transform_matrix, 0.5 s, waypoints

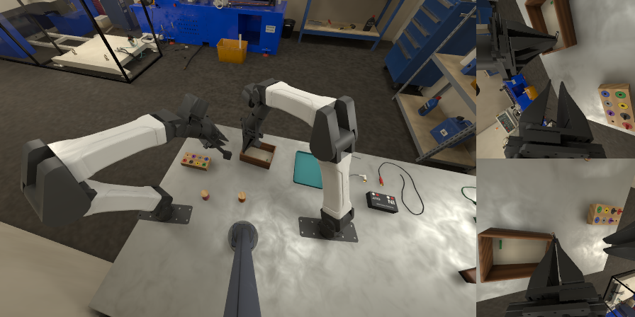R 313 22 100, -19 36 -91, -14 91 39, 4. L 312 98 140, 57 -36 -74, -45 62 -64, 18. Camera -89 7 633, 55 6 -83, 10 -100 0
right matrix: -0.973 -0.136 -0.186 0.313 -0.197 0.911 0.363 0.022 0.120 0.389 -0.913 0.100; gripper: 0.004
left matrix: -0.691 -0.447 0.568 0.312 -0.696 0.623 -0.357 0.098 -0.195 -0.642 -0.741 0.140; gripper: 0.018

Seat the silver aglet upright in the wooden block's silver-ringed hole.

right matrix: -0.788 0.535 -0.305 0.323 0.377 0.811 0.448 0.054 0.487 0.238 -0.840 0.112; gripper: 0.000
left matrix: -0.690 -0.447 0.569 0.312 -0.697 0.623 -0.355 0.098 -0.196 -0.642 -0.741 0.140; gripper: 0.017
